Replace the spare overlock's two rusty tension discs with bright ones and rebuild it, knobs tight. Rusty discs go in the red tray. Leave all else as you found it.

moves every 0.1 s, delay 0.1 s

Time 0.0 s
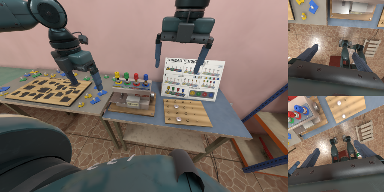C543 R526538321500600500595500469110e582497274 L444559324500600499595500468110e383508281 E518543

hold
B501501502
B504505507
B508511513
B512516520
B516521527
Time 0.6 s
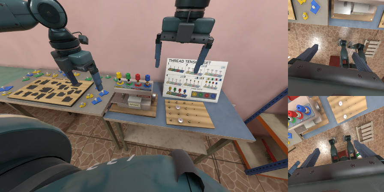C543 R526538322500600500595500469110e580497276 L444559324500600500595500468110e381508282 E518543

B520525533
B522530538
B524533542
B526536545
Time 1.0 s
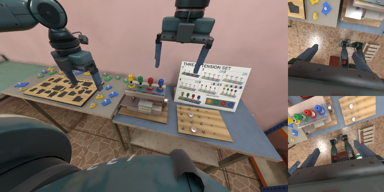C543 R526538322500600500595500469110e579497278 L444559324500600499595500468110e380508281 E518543

B528537548
B529539550
B528539550
B528539549
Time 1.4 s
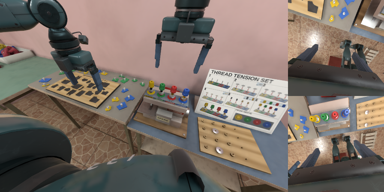C543 R526538321500600500595500469110e579497278 L444559324500600499595500468110e380508281 E518543

B527537548
B526536546
B524533542
B522530537
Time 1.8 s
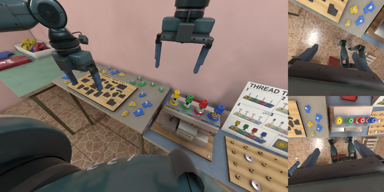C543 R526538321500600500595500469110e580497277 L444559324500600499595500468110e380508281 E518543

B519525533
B516521527
B513516521
B509511514
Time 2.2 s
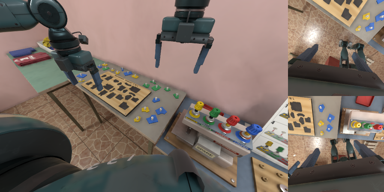C543 R526538321500600500595500469110e581497276 L444559324500600499595500468110e382508281 E518543

B504505508
hold
hold
hold
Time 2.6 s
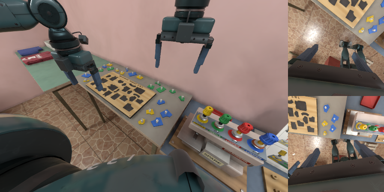C543 R526538322500600500595500469110e582497274 L444559324500600499595500468110e383508281 E518543

hold
hold
hold
hold
E492499
